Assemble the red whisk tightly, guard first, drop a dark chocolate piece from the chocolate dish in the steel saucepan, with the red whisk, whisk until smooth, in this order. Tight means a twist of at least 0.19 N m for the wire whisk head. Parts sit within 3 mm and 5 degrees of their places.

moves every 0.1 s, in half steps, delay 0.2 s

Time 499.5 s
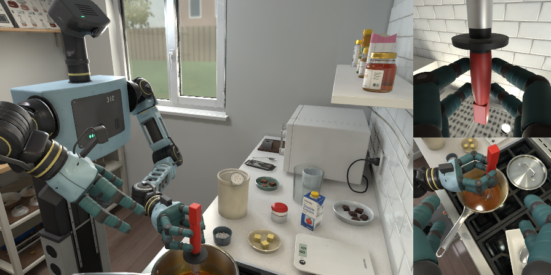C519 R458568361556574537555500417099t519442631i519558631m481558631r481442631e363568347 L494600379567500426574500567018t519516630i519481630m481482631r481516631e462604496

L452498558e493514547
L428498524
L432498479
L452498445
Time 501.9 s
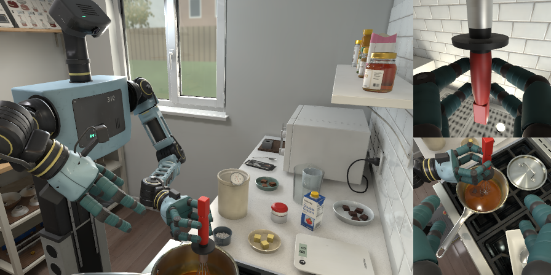C519 R458568362556574537555500417099t519442631i519558631m481558631r481442631e363568347 L494600386567500425575500567018t519516630i519481630m481482631r481516631e463605504

L445498455
L474498431
L520498434
L555496456
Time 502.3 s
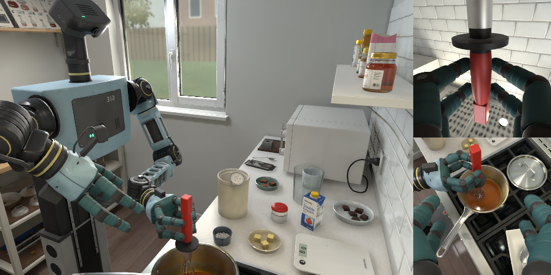C519 R458568361556574537555500417099t519442631i519558631m481558631r481442631e363568347 L485600383567500426574500567018t519516630i519481630m481482631r481516631e459606499

L570496500
L567496536
L549498545
hold
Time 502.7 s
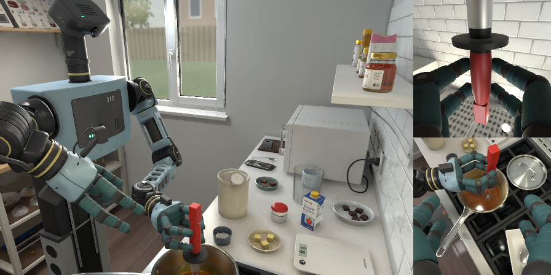C519 R458568361556574537555500417099t519442631i519558631m481558631r481442631e363568347 L495600380567500426574500567018t519516630i519481630m481482631r481516631e461604496

hold
hold
hold
hold
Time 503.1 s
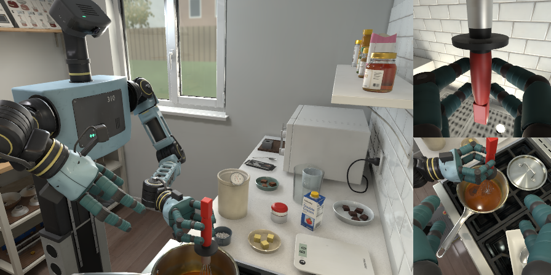C519 R458568361556574537555500417099t519442631i519558631m481558631r481442631e363568347 L497600382567500426574500567018t519516630i519481630m481482631r481516631e463604500

hold
hold
L498496507
L499498509
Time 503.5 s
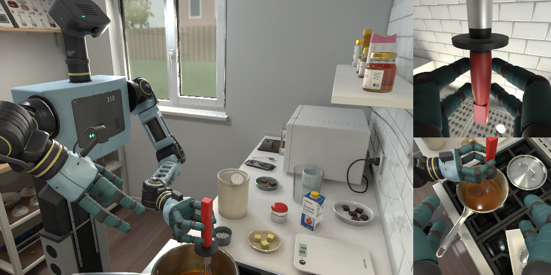C519 R458568361556574537555500417099t519442631i519558631m481558631r481442631e363568347 L497600382567500426574500567018t519516630i519481630m481482631r481516631e463604500

hold
L500498506
hold
hold
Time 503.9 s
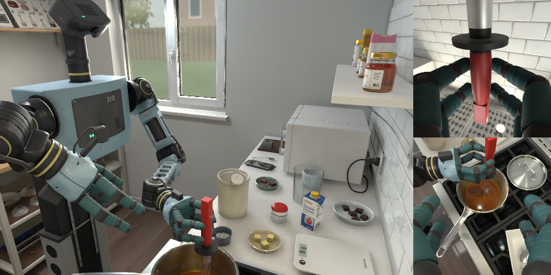C519 R458568361556574537555500417099t519442631i519558631m481558631r481442631e363568347 L497600383567500426574500567018t519516630i519481630m481482631r481516631e463604501

L484498527
L465498546
L439500544e484516533
L423498522e475514508
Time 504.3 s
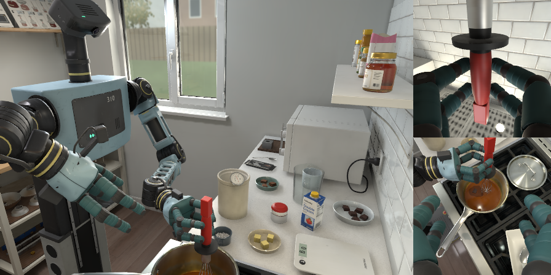C519 R458568361556574537555500417099t519442631i519558631m481558631r481442631e363568347 L496600385567500425575500567018t519516630i519481630m481482631r481516631e463605503

L428498480
L449496443
L492498427
L533498434
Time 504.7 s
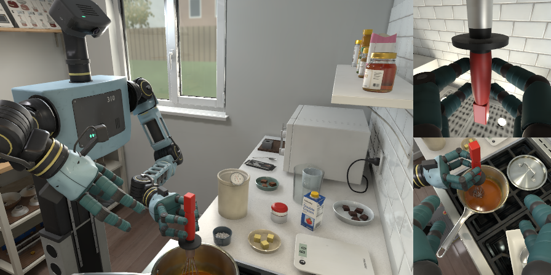C519 R458568362556574537555500417099t519442631i519558631m481558631r481442631e363568347 L486600385567500426574500567018t519516630i519481630m481482631r481516631e459606501

L564498470
L576496512
L557496557
L524496583
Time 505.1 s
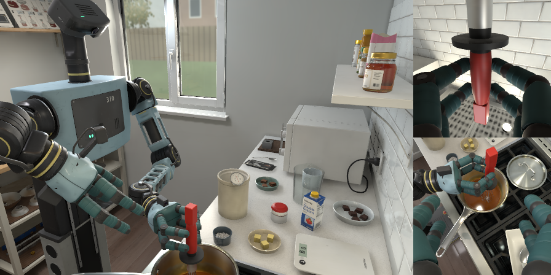C519 R458568361556574537555500417099t519442631i519558631m481558631r481442631e363568347 L492600377567500426574500567018t519516630i519481630m481482631r481516631e461604495

L476498578
L438498555e483516542
L422498507e471512495
L426498464e468504456
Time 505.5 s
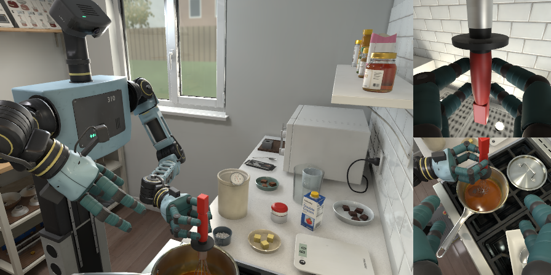C519 R458568362556574537555500417099t519442631i519558631m481558631r481442631e363568347 L493600388566500425575500566018t519516630i519481630m481482631r481516631e462606505

L462498431i501542471m501543469r501462476
L505498420i501542471m501543469r501462476
L550498443t499472485i501542471m501543469r501462476
L578496480i501542470m501543468r501462476
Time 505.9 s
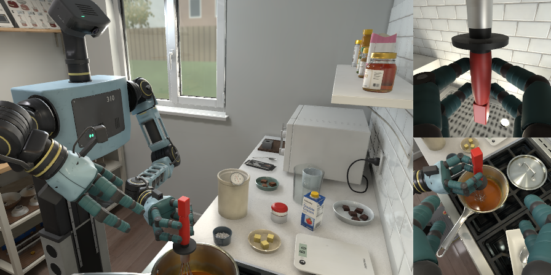C519 R458568361556574537555500417099t519442631i519558631m481558631r481442631e363568347 L486600379567500426574500567018t519516630i519481630m481482631r481516631e458606497

L576498531i501542470m501543468r501462476
L554496571i501542470m501543468r501462476
L506496587
L459496579
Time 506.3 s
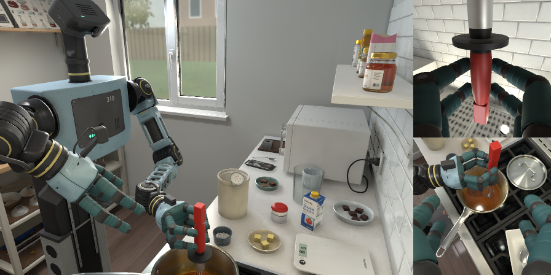C519 R458568361556574537555500417099t519442631i519558631m481558631r481442631e363568347 L496600382567500426574500567018t518516630i519481630m481482631r481516631e462604498

L425498540e476518529
L411498494e467512484
L435498446
L472498419
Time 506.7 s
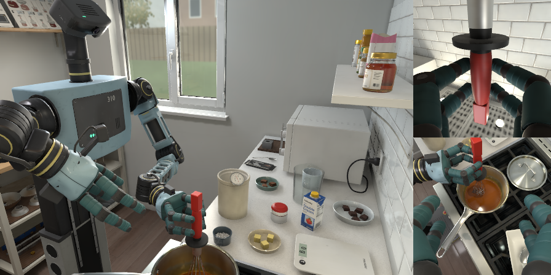C519 R458568362556574537555500417099t519442631i519558631m481558631r481442631e363569347 L488600389567500425575500567018t518516630i519481630m481482631r481516631e460607505

L524496422
L565498448
L584496499
L579498547
